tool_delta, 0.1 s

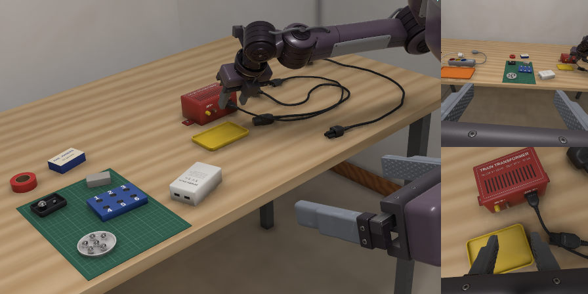R -10 593 1296, -31 83 46, 89 8 45, 44. L 102 309 467, -63 27 73, 76 4 64, 110. Camera 1475, -3 48 88, 100 7 0

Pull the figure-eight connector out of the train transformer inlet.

R520523513504501486500 L500500500500500500500
